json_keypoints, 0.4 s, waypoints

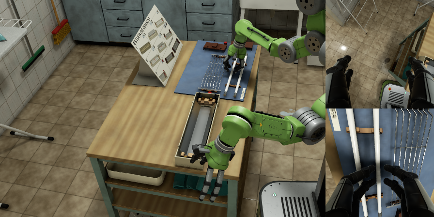R 365 -510 50, 20 -4 -98, 95 -22 21, 18, tips 18 -17 147, 18 17 147, -18 17 147, -18 -17 147. L 504 399 274, 43 8 -90, 21 -98 1, 126, tips 18 74 147, 18 -74 147, -18 -74 147, -18 74 147. Base. Camera 464 1168 1246, 13 -75 -65, -99 -9 -10
{"right": {"points": [340.6, -504.8, 167.6, 346.7, -505.8, 46.2, 383.4, -514.2, 54.2], "thumb": [18.1, -17.2, 146.6], "index": [18.4, 17.2, 146.8], "middle": [-18.4, 16.5, 146.9], "ring": [-18.4, -16.7, 147.0]}, "left": {"points": [452.4, 389.1, 381.8, 519.8, 327.4, 275.1, 488.7, 470.2, 273.0], "thumb": [18.4, 74.0, 146.6], "index": [18.4, -74.1, 146.5], "middle": [-18.4, -74.1, 146.5], "ring": [-18.4, 74.1, 146.5]}, "base": [0.0, 0.0, 0.000]}

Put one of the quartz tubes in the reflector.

{"right": {"points": [340.7, -505.1, 148.2, 351.9, -507.4, 27.9, 378.6, -513.5, 33.8], "thumb": [18.1, -12.2, 146.6], "index": [18.4, 12.1, 146.4], "middle": [-18.4, 11.5, 146.4], "ring": [-18.4, -10.8, 147.0]}, "left": {"points": [452.3, 388.9, 381.9, 519.8, 327.2, 275.2, 488.6, 470.0, 273.1]}, "base": [-0.1, 0.0, 0.000]}
